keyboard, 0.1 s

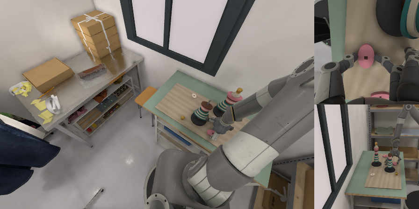R 408 835 316, 0 100 0, 46 0 89, 45, tips 0 -37 176, 30 110 168, 0 31 177, -30 110 168. Base. Camera 869, 0 83 56, 100 0 0

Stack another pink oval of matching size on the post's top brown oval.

> r17 w2 x15 thumb 0 1 -1 index 0 -2 2 ring 0 -2 2
